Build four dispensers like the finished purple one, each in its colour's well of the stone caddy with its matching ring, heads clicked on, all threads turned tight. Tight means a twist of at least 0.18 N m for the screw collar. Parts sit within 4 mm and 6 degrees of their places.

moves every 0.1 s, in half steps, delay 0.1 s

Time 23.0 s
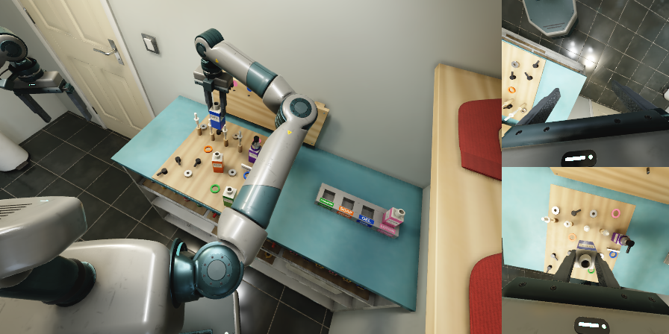C556 R476655418500600501592500461045e535608364 L341651401500600500400500490128e295597330

R660504418498502500500
R658514418498504500500
R658522418
R656526420
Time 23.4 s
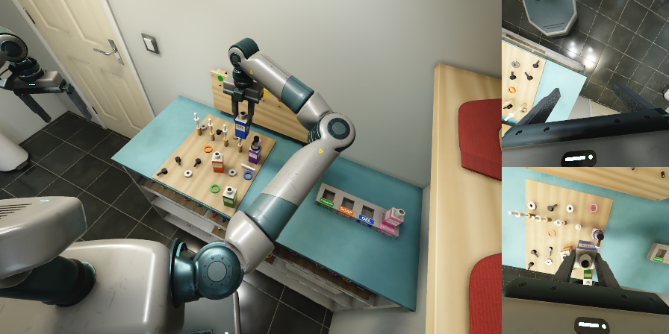C556 R502656406500600501592501460045e558611349 L341651401500600500400500490128e295597330

R654530419498502500500
R654530419
R654530419500504498500
R654530419
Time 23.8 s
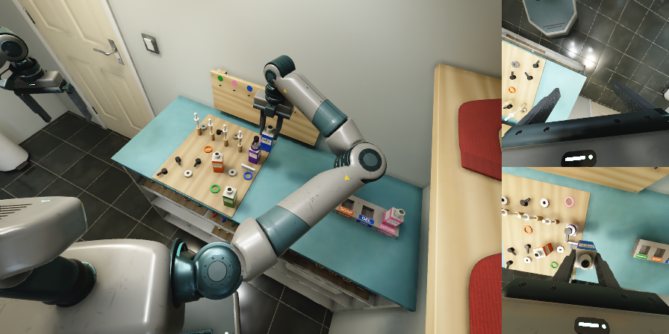C556 R530662392499600500591501459045e579620326 L342651401500600500400500490128e295597330

R654530419
R652530419498502500500
R654530419498502500500
R652530419
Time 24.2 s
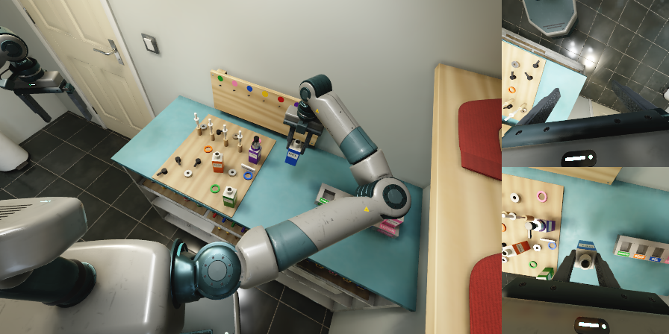C556 R552666381499600500590501457045e587626311 L342651401500600500400500490128e295597330

R654530421500504498500
R652528421
R654528419
R652528419500502498500e512532411 Le504502504
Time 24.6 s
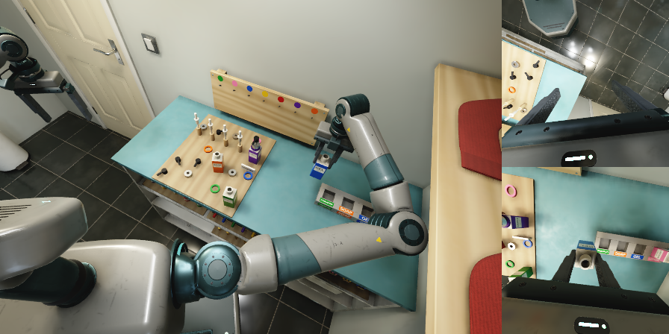C556 R577672369499600500590501456045e593631292 L342651401500600500400500490128e295597330

R654528419500502498500
R652530419500504498500
R652532419
R650536421
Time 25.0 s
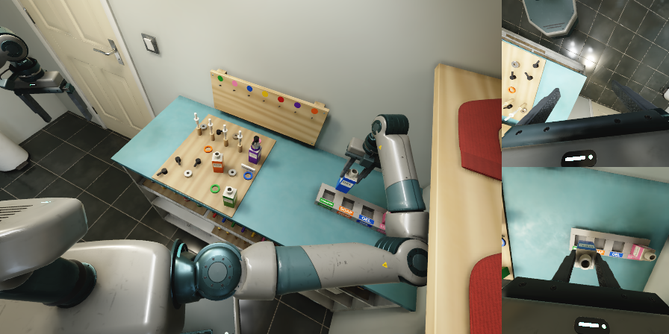C556 R602677356499600500589501455045e594636277 L342651401500600500400500490128e296597330

R641546426
R629560433e499514468
R599570449e498516476
R568574464500502498500
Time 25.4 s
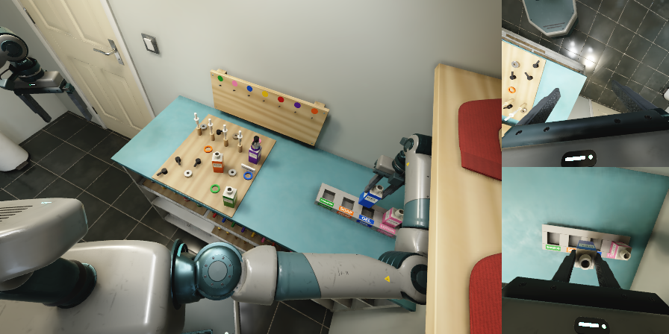C556 R624685345499600500589501454045e594639269 L342651401500600500400500490128e296597330

R538564479
R517548489
R507526495
hold
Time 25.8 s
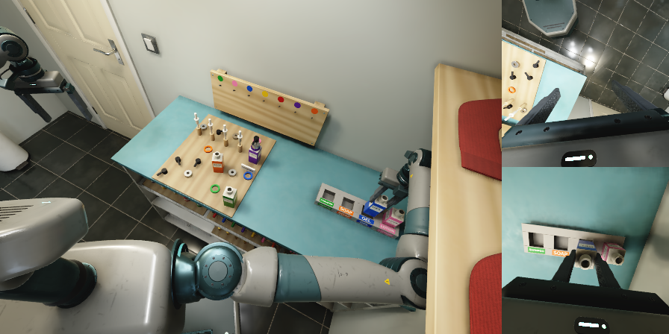C556 R631695341500600500589500453045e594640266 L342651401500600500400500490128e296597330

R498502498
hold
hold
hold
hold
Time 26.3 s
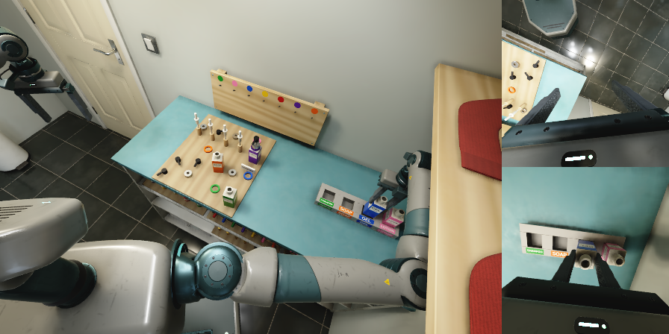C556 R631697341500600500588500453045e594640265 L342651401500600500400500490128e296597330

hold
R496496498
R494494499
hold
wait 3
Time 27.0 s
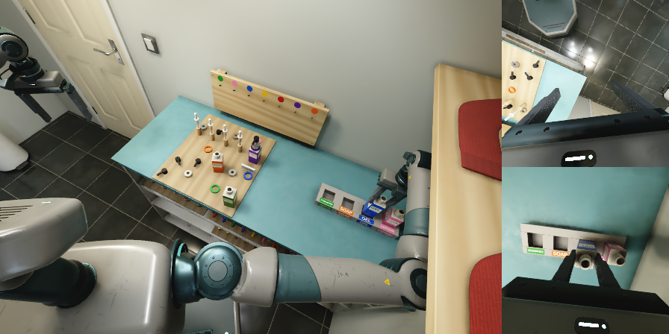C556 R631696342500600500588500453045e594640265 L342651401500600500400500490128e296597330

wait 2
R498500498
R496504498
R496506498
R498508498
R498510498
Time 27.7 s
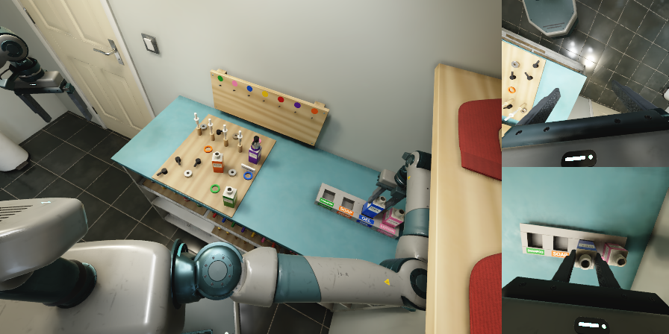C556 R631697342500600500588500453045e594640265 L342651401500600500400500490128e296597330

R498510498
R498510498
R498510498
R498498498
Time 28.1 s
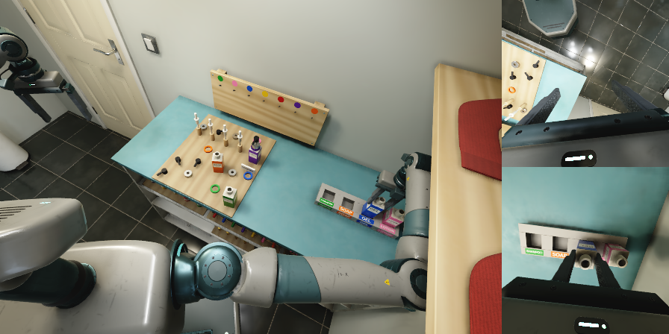C556 R631699342500600500588500453045e594640265 L341651400500600500400500490128e296597330

hold
hold
hold
hold
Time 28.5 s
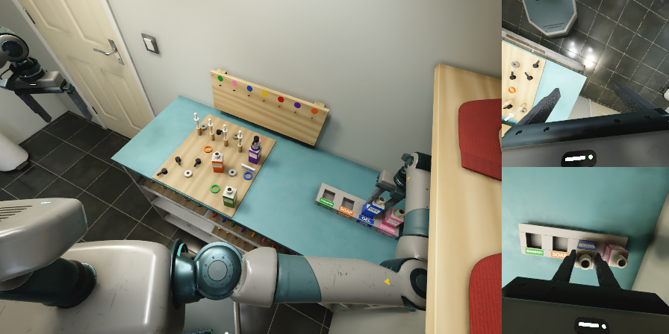C556 R631699342500600500588500453045e594640265 L342651401500600500400500490128e296597330

hold
R498500498
R498502498
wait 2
R498496498
R498490498
R498488498
hold
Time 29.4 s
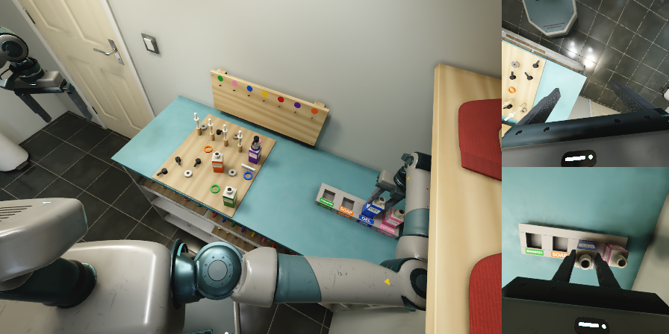C556 R631698342500600500588500453045e594640265 L342651401500600500400500490128e296597330

hold
hold
hold
hold
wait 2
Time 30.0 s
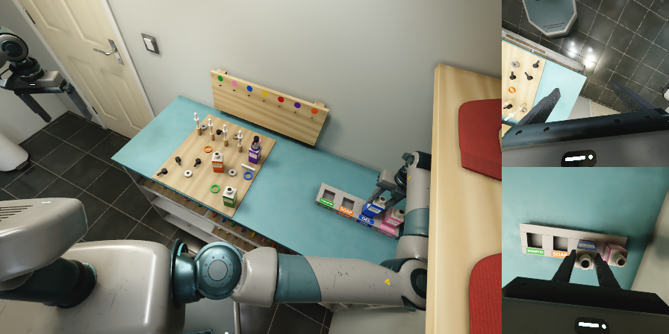C556 R631697342500600500588500453045e594640265 L342651401500600500400500490128e296597330

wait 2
R498498498
R500502498
R500506498
R500510498
R498510498
R498510498
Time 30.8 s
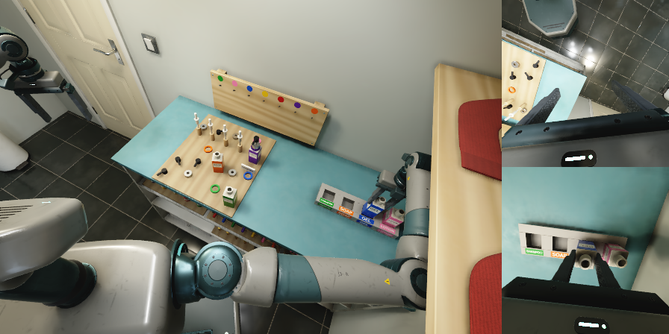C556 R631699342500600500588500453045e594640265 L342651401500600500400500490128e296597330

R498510498
R498510498
R498510498
R498510498
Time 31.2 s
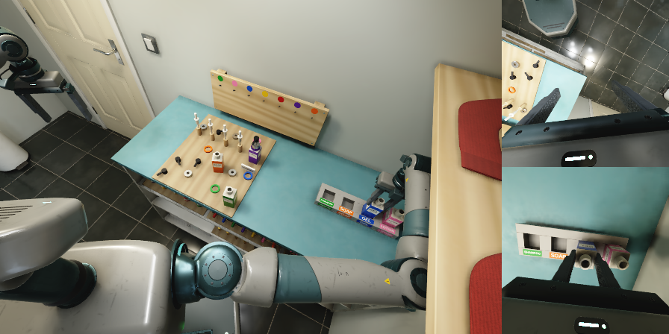C556 R631701342500600500589500453045e594640265 L342651401500600500400500490128e296597330

R498510498
R498510498
R498510498
R498510498
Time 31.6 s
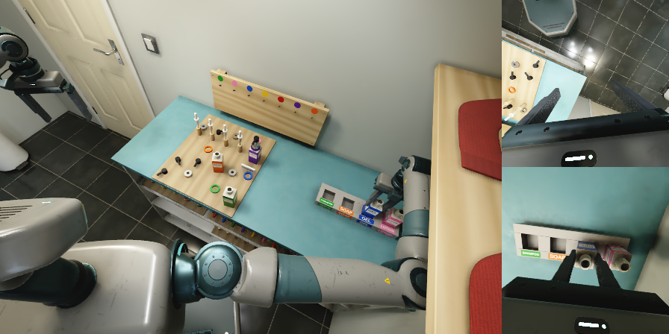C556 R631703342500600500588500453045e594640265 L342651401500600500400500490128e296597330

hold
R498504498
hold
hold
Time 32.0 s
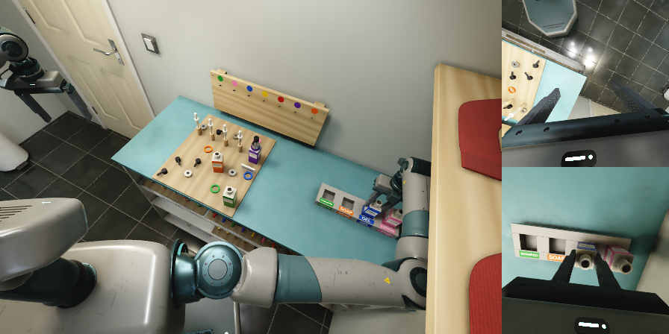C556 R631705342500600500588500453045e594640265 L342651401500600500400500490128e296597330

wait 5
R498498496
hold
hold
R498498498500500500523
hold
R498498498
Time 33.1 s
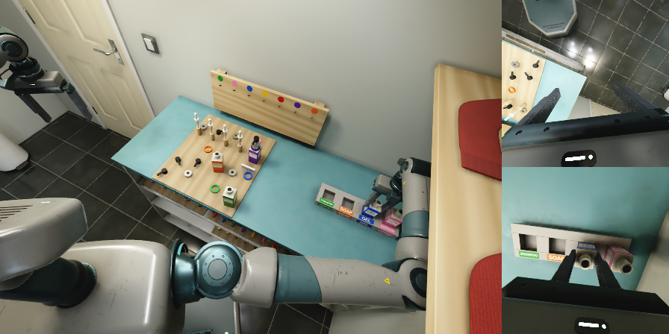C556 R631705341500600500589500453060e594640264 L342651401500600500400500490128e296597330

hold
R498482498
R498458498
R494428499500498500500e501498512
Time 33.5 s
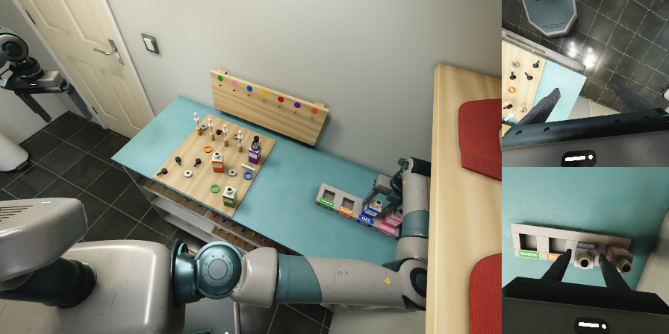C556 R631704341500600500588500453068e594640264 L342651401500600500400500490128e296597330

R486402501e501498514
R463398511500496500500
R428412522500494500500
R392436534500492500500
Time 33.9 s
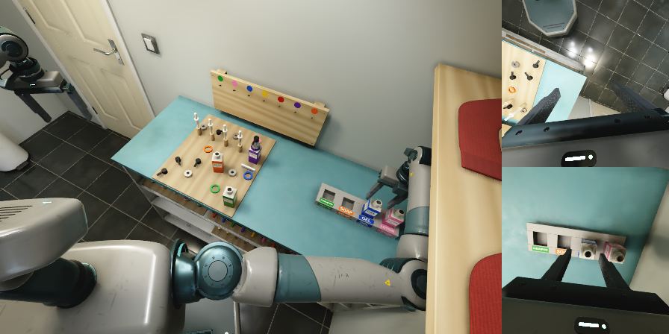C556 R628690343500600501589501455068e594640266 L342651401500600500400500490128e296597330

R366462542500490500500
R349482549498488500500e500496524
R341494550498486500500e501498534
R337498552500486502500
